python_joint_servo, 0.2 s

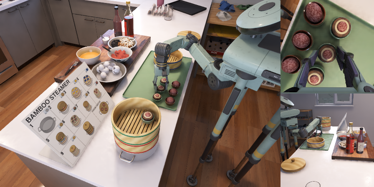R joints 32 99 -66 124 -61 95 -40, 496 224 34, -15 14 -98, 67 74 0, 57. Torso joints 600. Base. Camera 11 974 809, 48 -55 -68, -75 -66 0
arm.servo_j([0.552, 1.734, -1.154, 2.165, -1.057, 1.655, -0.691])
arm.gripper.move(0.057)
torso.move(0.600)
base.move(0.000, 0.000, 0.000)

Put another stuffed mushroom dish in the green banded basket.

arm.servo_j([0.548, 1.747, -1.134, 2.151, -1.038, 1.667, -0.691])
arm.gripper.move(0.050)
